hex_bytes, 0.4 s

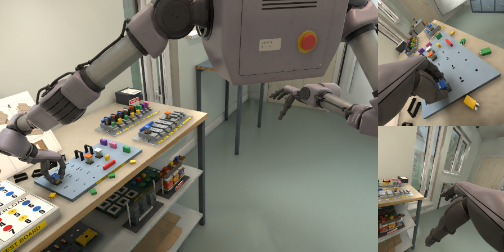R 346 444 1073, -48 81 35, -4 -42 91, 96, tips 15 -12 123, 26 105 124, 5 106 125, -16 106 122, -40 102 103. L -512 615 857, 0 100 0, -51 0 -86, 18, tips 14 -30 124, 22 -63 125, 5 -63 125, -11 -40 66, -27 -38 59. Base. Camera 655, -1 44 90, 100 3 0

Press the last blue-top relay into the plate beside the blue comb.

800800800800800800000800800800800800800800800800800800800800800800803802804800800800FD78306CC7447F189F7C180089B7B47FF7FF7C77FF7FF7D4800800800
